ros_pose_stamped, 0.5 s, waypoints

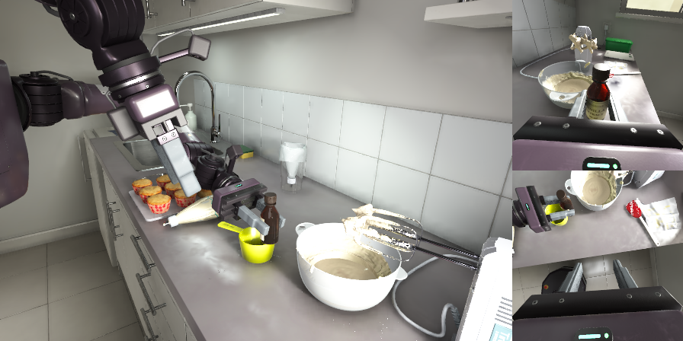R 540 -20 261, 31 14 -94, 66 -75 10, 55. L 634 154 112, 80 -55 -25, -57 -82 0, 35. Camera 716 -378 410, -20 92 -33, 98 21 1
right_pose: {position: {x: 0.5404, y: -0.0202, z: 0.2609}, orientation: {x: -0.919, y: -0.355, z: -0.171, w: 0.011}}
right_gripper: {position: 0.0554}
left_pose: {position: {x: 0.6341, y: 0.1539, z: 0.1116}, orientation: {x: 0.755, y: -0.234, z: 0.584, w: 0.182}}
left_gripper: {position: 0.0347}

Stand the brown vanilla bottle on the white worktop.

right_pose: {position: {x: 0.5401, y: -0.0204, z: 0.2615}, orientation: {x: -0.919, y: -0.355, z: -0.171, w: 0.012}}
left_pose: {position: {x: 0.7013, y: 0.3036, z: 0.0945}, orientation: {x: 0.747, y: -0.262, z: 0.577, w: 0.202}}
left_gripper: {position: 0.0253}
